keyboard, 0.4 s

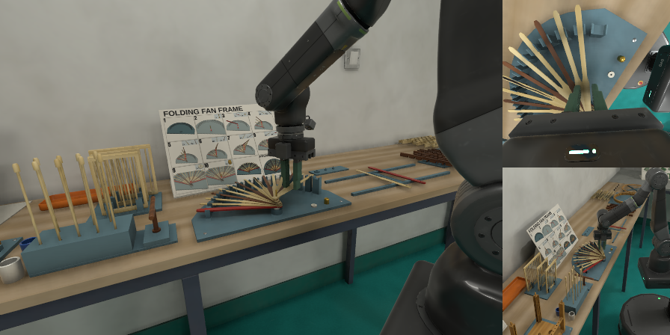R 94 212 581, 1 100 0, 76 0 -65, 21. Base. Camera 266, -2 27 96, 100 6 0

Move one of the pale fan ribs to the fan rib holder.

> x12
